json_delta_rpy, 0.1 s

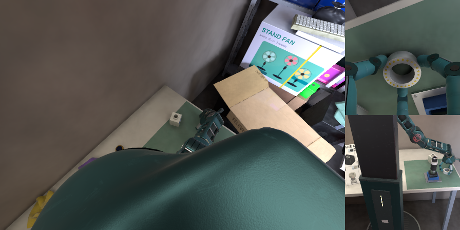R 269 -432 19, 0 0 -100, -80 60 0, 54, tips 0 -36 152, 30 18 152, -30 17 152. Base. Camera 81 -40 915, 37 -28 -89, -61 -79 0

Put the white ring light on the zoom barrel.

{"arm": {"position": {"x": 0.1, "y": -0.3, "z": 7.9}, "rotation": {"roll": -0.3, "pitch": 0.0, "yaw": 0.0}, "grip": 0.26, "thumb": {"thumb_x": 0.0, "thumb_y": 1.2, "thumb_z": -0.4}, "index": {"index_x": -2.0, "index_y": -1.0, "index_z": -0.9}, "middle": {"middle_x": 2.1, "middle_y": -1.0, "middle_z": -1.1}}}
